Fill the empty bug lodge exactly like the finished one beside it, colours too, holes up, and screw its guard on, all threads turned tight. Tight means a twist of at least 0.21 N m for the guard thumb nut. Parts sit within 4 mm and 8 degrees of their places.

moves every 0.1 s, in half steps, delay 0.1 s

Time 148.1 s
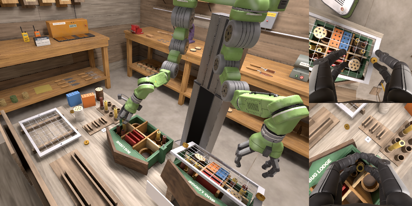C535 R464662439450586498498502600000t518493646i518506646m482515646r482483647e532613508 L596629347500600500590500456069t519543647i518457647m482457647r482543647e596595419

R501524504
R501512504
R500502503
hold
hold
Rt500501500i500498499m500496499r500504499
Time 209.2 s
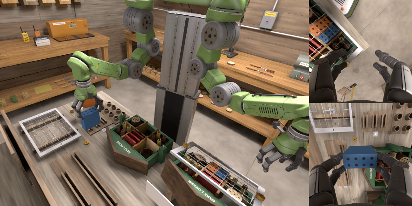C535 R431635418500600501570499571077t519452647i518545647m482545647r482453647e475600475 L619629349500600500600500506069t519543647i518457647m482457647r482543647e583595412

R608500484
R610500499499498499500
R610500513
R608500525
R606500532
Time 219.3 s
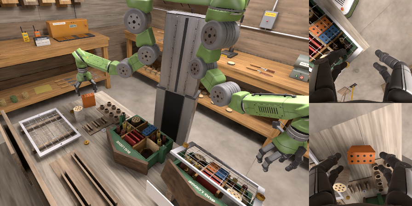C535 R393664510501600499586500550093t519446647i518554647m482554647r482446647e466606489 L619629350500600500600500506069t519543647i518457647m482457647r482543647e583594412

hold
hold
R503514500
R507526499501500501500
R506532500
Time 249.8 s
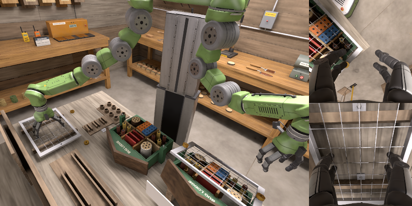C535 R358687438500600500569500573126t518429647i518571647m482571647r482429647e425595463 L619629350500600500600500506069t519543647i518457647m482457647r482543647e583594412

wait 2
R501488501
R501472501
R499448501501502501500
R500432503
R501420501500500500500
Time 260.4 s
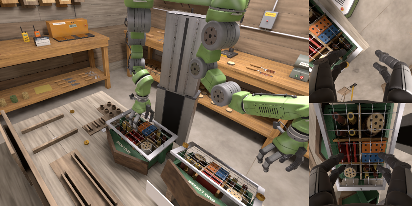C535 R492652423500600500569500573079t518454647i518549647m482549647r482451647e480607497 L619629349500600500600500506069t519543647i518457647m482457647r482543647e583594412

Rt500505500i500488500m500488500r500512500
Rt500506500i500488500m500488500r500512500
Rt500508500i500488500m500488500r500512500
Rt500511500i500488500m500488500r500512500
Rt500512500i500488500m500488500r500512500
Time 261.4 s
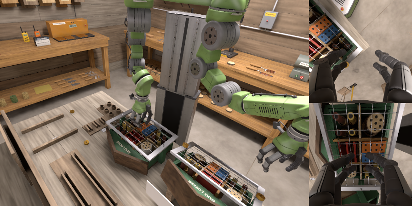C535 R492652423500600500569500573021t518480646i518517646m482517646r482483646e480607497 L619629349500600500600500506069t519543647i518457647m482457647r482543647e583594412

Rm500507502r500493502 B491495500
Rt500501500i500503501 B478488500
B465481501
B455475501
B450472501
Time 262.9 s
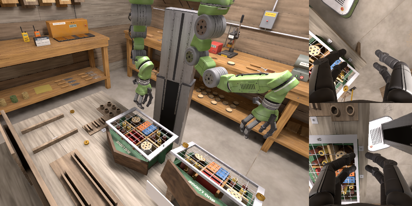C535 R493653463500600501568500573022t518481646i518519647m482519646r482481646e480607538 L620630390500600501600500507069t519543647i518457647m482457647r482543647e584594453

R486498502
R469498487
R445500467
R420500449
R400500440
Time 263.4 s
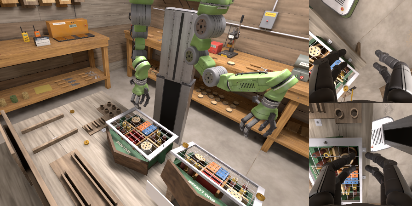C535 R487652461500600500568500573022t518481646i518519647m482519646r482481646e482607535 L620629391500600500600500507069t519543647i518457647m482457647r482543647e584594453

R388498435
R382498435
R382496435
R384496436
R384498436
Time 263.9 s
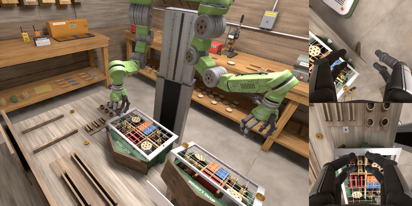C535 R458653444501600501569499573022t518481646i518519647m482519646r482481646e480605515 L620629391500600500600500507069t519543647i518457647m482457647r482543647e584594453

R382498435
R382498432497502503500
R387508433
R395526439
R428566460
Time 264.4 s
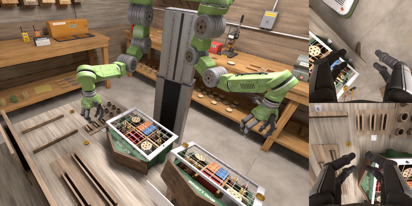C535 R427653426501600501569499572022t518481646i518519647m482519646r482481646e464600492 L619629391500600500600500507069t519543647i518457647m482457647r482543647e584594453

R461602479
R486616494
R499604499496500501500
R504576502
R503548503
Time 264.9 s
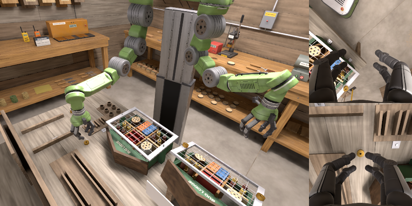C535 R416677420501600501569499572022t518481646i518519647m482519646r482481646e457603484 L619629391500600500600500507069t519543647i518457647m482457647r482543647e584594453

R503522503
R503508503
hold
hold
hold
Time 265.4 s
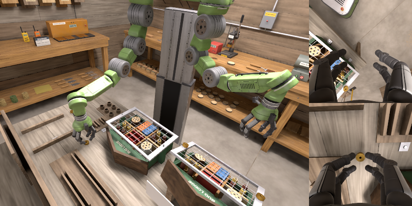C535 R417684420500600500569500572022t518481646i518519647m482519646r482481646e457604484 L619629391500600500600500507069t519543647i518457647m482457647r482543647e584594453

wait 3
R500498500
hold
hold
R500500503
hold
R500506503
R500520503
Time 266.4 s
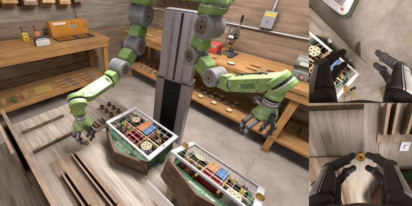C535 R417684419500600499569500572022t518481646i518519647m482519646r482481646e457604484 L619629391500600500600500507069t519543647i518457647m482457647r482543647e584594453

R500530503
R500532503
R500526503
hold
hold
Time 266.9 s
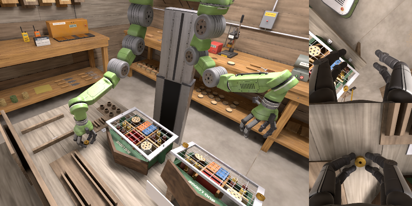C535 R417691419500600500569500572023t518481646i518520647m482519646r482481646e455604482 L619629391500600500600500507069t519543647i518457647m482457647r482543647e584594453

Rt500504500i500495500m500496500r500504500
hold
Rt500504500i500495500m500496500r500504500
Rt500504500i500495500m500496500r500504500
Rt500504500i500495500m500496500r500504500
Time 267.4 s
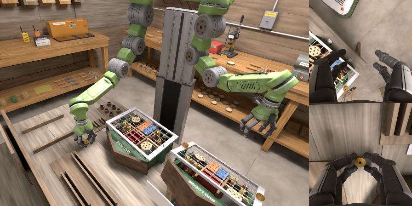C535 R417691420500600500569500572014t518485646i518515647m482515646r482485646e456604482 L620629391500600500600500507069t519543647i518457647m482457647r482543647e584594453

Rt500504500i500495500m500496500r500504500
Rt500504500i500495500m500496500r500504500
Rt500504500i500495500m500496500r500504500
Rt500505500i500495500m500496500r500504500
Rt500505500i500495500m500496500r500504500
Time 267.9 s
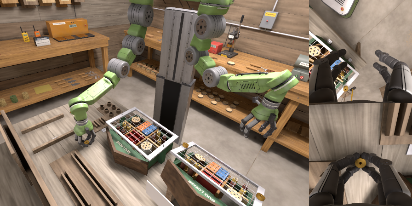C535 R417691420500600500569500572002t518491646i518509647m482510646r482490646e456604482 L619629391500600500600500507069t519543647i518457647m482457647r482543647e584594453

Ri500495500m500495500r500505500
R499502501t500505498i500493497m500493497r500507497
Rt500516492i500477488m500478489r500522489
Rt500525485i500465477m500466478r500533478
R499500501500500500500t500525483i500465474m500466475r500534475
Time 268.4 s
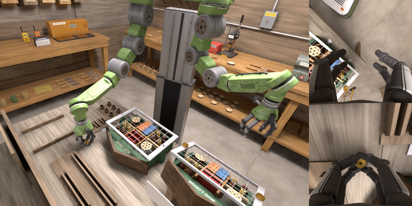C535 R417691419500600500569500572000t519498645i518503645m482503645r482497645e455604482 L620629391500600500600500507069t519543647i518457647m482457647r482543647e584594453

Rt499524484
hold
R501498504
Ri500465475
hold
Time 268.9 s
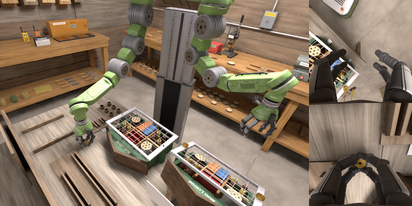C535 R417691420500600500569500572000t520498645i518504645m482503644r482497645e455604482 L619629391500600500600500507069t519543647i518457647m482457647r482543647e584594453

R499492501m500468477
R499478501
R499454501500498500500
R501426501
R501404501
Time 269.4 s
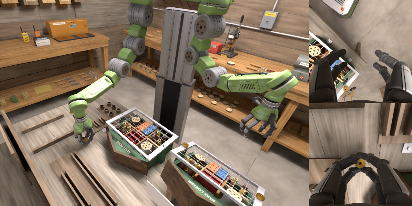C535 R416685419500600500569500573000t520498645i518504646m482503644r482497645e456604483 L619629391500600500600500507069t519543647i518457647m482457647r482543647e584594453

R501392501
R513392499
R536400491
R564426484i500464474
R589458478
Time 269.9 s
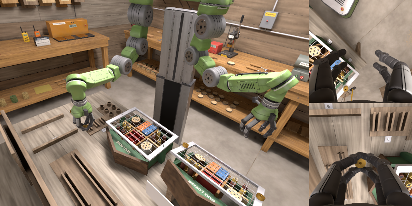C535 R422658418500600499569501573000t520498645i518504646m482503644r482497645e459600486 L619629391500600500600500507069t519543647i518457647m482457647r482543647e584594453

R604484474
R609494473e540498493
R607496472t498521487i500467477m500470480r500531479e540498490
R607498472t498517490i500472482m500475485r500526484e537500487
R607502474t498520488i500468479m500472482r500529481e536502486
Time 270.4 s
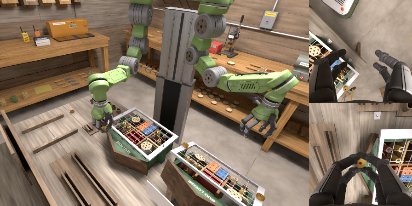C535 R449655410499600500569500573000t520499645i518505646m482503645r482497645e470600485 L620630391500600500600500507069t519543647i518457647m482457647r482543647e584594453

R607500474m500472481e536498483
R607498474t498521486i500466476m500470479r500531478
R607496472t498523484i500463473m500467476r500534475
R607498472t498523485
R606500473
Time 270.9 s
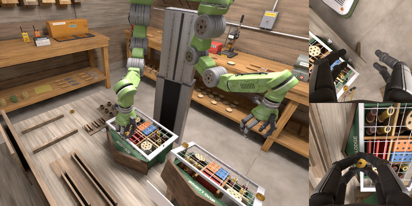C535 R478655402499600500569500573000t520499644i518505646m482503645r482497645e480600480 L620629391500600500600500507069t519543647i518457647m482457647r482543647e584594453

R606498473
R606496473
R607498474i500462472
R607498474
R601498474
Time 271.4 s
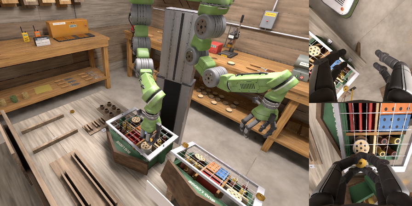C535 R507655394499600501569500573000t520500644i518506647m482503645r482497645e492596471 L620629391500600500600500507069t519543647i518457647m482457647r482543647e583594453

R596496477
R579496482i500461471
R553496486
R527498494
hold
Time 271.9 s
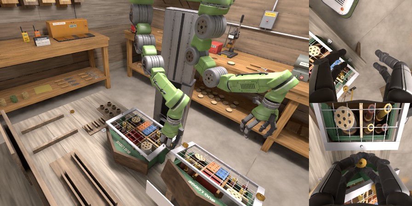C535 R528655389499600500569500573000t520500644i518508648m482503645r482497645e503588462 L620630391500600500600500507069t519543647i518457647m482457647r482543647e583594453

hold
Rt498516490i500466477m500474483r500527482
Rt498514492i500469481m500477486r500524485
R500498503
hold
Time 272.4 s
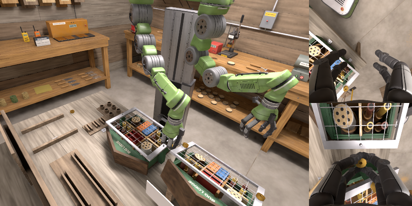C535 R528655389500600500569500573000t520500644i518508648m482503645r482497645e504587462 L619629391500600500600500507069t519543647i518457647m482457647r482543647e583594453

hold
hold
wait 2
R497496506r500525485
hold
hold
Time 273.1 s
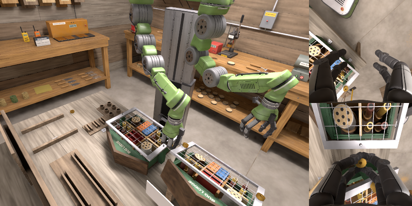C535 R528655389500600500569500573000t520500644i518508648m482503645r482496645e504587462 L620629391500600500600500507069t519543647i518457647m482457647r482543647e583594453

hold
R490502512
R478506523
R468510533
R466510534
R478512526
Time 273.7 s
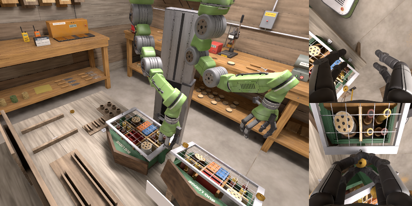C535 R524656392500600500568500573000t520500644i518508648m482503645r482496646e501592467 L620630391500600500600500507069t519543647i518457647m482457647r482543647e583594453

R491514511t498516491i500467479m500475484r500527483
R499514501
R500510500
Ri500466478
Rt498515491m500474484r500528482
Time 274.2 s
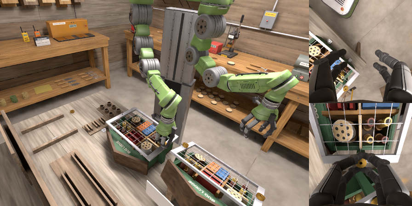C535 R522660395500600500569500573000t520501644i518507648m482502644r482496646e499595469 L620630391500600500600500507069t519543647i518457647m482457647r482543647e583594453

Rt498517489i500463475m500471481r500531479
Rt498519488i500461473m500470479r500532477
Rt498520487i500460471m500468477r500534476
Ri500458469m500467476r500534474
hold
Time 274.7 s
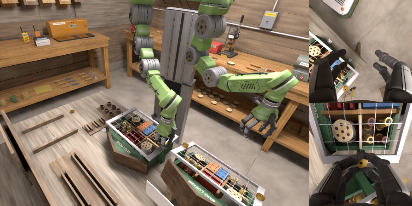C535 R522660395500600500568500573000t520502643i518509649m482503645r482496646e499595469 L620629391500600500600500507069t519543647i518457647m482457647r482543647e583594453

Rr500535475
Ri500459470m500468477r500534475
Rt499511493i500468479m500477485r500525484
Rt499495500i500489492m500497497r500505496
Rt499483503i500505497m500512501r500489500
Rt499482504i500509499m500515503r500486502
Rt499485504i500511501m500516504r500484503
Rt499495501i500508501m500511502r500492501
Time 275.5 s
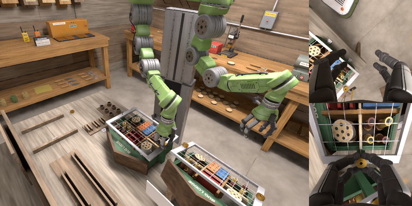C535 R521660395500600500569500573008t519488646i518512646m482510645r482489645e499595469 L620629391500600500600500507069t519543647i518457647m482457647r482543647e583594453

Ri500503500m500503500r500499500
Ri500499500m500499500
Rm500497500
R500496503
R500486503
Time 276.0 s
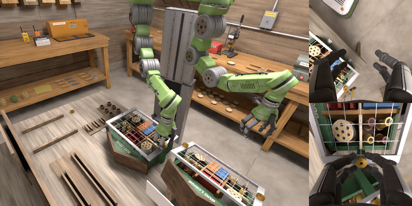C535 R521660395500600500569500573018t518483647i518517647m482518647r482483646e499595469 L620629391500600500600500507069t519543647i518457647m482457647r482543647e583594453

R495472507
R474464519500494500500
R448464535500488500500t500498500i500503500m500503500r500497500
R419478553500482500500
R397492565500478500500i500502500r500498500
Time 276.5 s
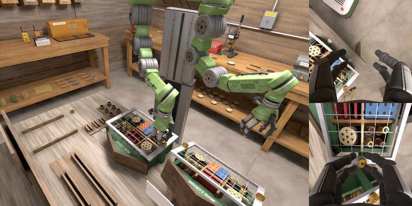C535 R516653398500600500565500576019t518483647i518517647m482517647r482483646e496596473 L620630391500600500600500507069t519543647i518457647m482457647r482543647e583594453

R385500571501478501500
R384500572501478501500
R385500571501478501500
R387500569501478501500
R385500571501476501500
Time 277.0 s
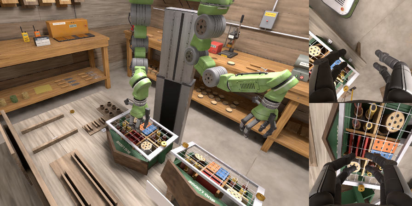C535 R488652416501600499549501587022t518481647i518519647m482519647r482481647e484603492 L619629391500600500600500507069t519543647i518457647m482457647r482543647e584594453

R387500572501476501500
R387502572501478501500
R385502571503478503500
R384500572503478503500
R384500572501478501500
